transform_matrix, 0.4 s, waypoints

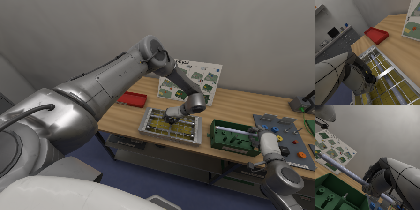R 604 -269 171, 66 12 -74, 73 13 67, 11, tips 16 37 134, 26 64 135, 7 64 135, -11 46 61. L 580 135 87, 0 0 -100, 15 -99 0, 27, tips 15 -28 134, 26 -71 136, 7 -71 136, -11 -43 71. Base. Head 24 49. Camera 127 30 758, 60 26 -75, 40 -92 0
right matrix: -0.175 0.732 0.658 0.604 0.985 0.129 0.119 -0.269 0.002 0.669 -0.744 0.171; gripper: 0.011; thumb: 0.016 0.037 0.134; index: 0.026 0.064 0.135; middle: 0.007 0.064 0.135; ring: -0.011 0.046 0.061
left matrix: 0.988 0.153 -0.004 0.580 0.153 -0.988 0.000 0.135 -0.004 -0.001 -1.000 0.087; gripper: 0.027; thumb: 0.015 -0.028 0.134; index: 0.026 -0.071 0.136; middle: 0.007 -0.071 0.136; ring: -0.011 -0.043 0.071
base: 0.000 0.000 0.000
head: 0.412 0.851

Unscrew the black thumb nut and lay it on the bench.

right matrix: -0.175 0.732 0.658 0.604 0.985 0.130 0.118 -0.270 0.001 0.668 -0.744 0.171; gripper: 0.000; thumb: 0.012 0.048 0.130; index: 0.025 0.060 0.134; middle: 0.006 0.058 0.133
left matrix: 0.988 0.153 -0.004 0.580 0.153 -0.988 -0.001 0.135 -0.004 0.000 -1.000 0.087; gripper: 0.010; thumb: 0.016 -0.040 0.131; index: 0.025 -0.063 0.134; middle: 0.006 -0.066 0.133; ring: -0.011 -0.043 0.068
